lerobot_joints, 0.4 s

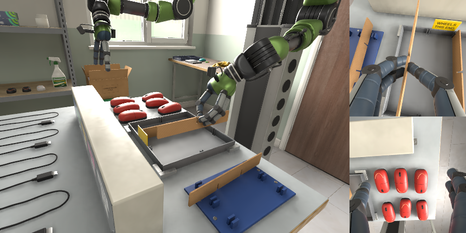R joints 6 25 70 40 -94 84, 638 -206 203, 10 0 -99, 3 -100 0, 126, tips 0 -75 146, 12 74 147, -12 74 147. L joints 8 -21 98 50 -53 48, 459 211 107, 65 13 -75, 10 -99 -9, 0, tips 0 6 144, 12 -8 146, -12 -8 146. Torso joints 795. Camera 792 585 333, -49 -77 -41, -85 52 4
{"right_j1.pos": 6.0, "right_j2.pos": 25.1, "right_j3.pos": 70.1, "right_j4.pos": 40.5, "right_j5.pos": -94.2, "right_j6.pos": 83.7, "right_grip.pos": 100, "right_thumb_x.pos": 0.0, "right_thumb_y.pos": -74.8, "right_thumb_z.pos": 145.6, "right_index_x.pos": 11.5, "right_index_y.pos": 73.6, "right_index_z.pos": 146.7, "right_middle_x.pos": -11.5, "right_middle_y.pos": 73.6, "right_middle_z.pos": 146.7, "left_j1.pos": 7.7, "left_j2.pos": -20.8, "left_j3.pos": 98.3, "left_j4.pos": 49.5, "left_j5.pos": -52.6, "left_j6.pos": 48.0, "left_grip.pos": 0, "left_thumb_x.pos": 0.0, "left_thumb_y.pos": 5.7, "left_thumb_z.pos": 144.1, "left_index_x.pos": 11.5, "left_index_y.pos": -7.6, "left_index_z.pos": 146.0, "left_middle_x.pos": -11.5, "left_middle_y.pos": -8.1, "left_middle_z.pos": 145.8, "t1.pos": 794.6}

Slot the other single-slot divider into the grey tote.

{"right_j1.pos": 6.0, "right_j2.pos": 25.1, "right_j3.pos": 70.1, "right_j4.pos": 40.5, "right_j5.pos": -94.2, "right_j6.pos": 83.7, "right_grip.pos": 100, "right_thumb_x.pos": 0.0, "right_thumb_y.pos": -74.8, "right_thumb_z.pos": 145.6, "right_index_x.pos": 11.5, "right_index_y.pos": 73.6, "right_index_z.pos": 146.8, "right_middle_x.pos": -11.5, "right_middle_y.pos": 73.6, "right_middle_z.pos": 146.8, "left_j1.pos": -2.6, "left_j2.pos": -19.7, "left_j3.pos": 92.1, "left_j4.pos": 49.9, "left_j5.pos": -41.9, "left_j6.pos": 51.1, "left_grip.pos": 0, "left_thumb_x.pos": 0.0, "left_thumb_y.pos": -19.3, "left_thumb_z.pos": 128.1, "left_index_x.pos": 11.5, "left_index_y.pos": 14.1, "left_index_z.pos": 134.6, "left_middle_x.pos": -11.5, "left_middle_y.pos": 13.4, "left_middle_z.pos": 134.3, "t1.pos": 794.6}
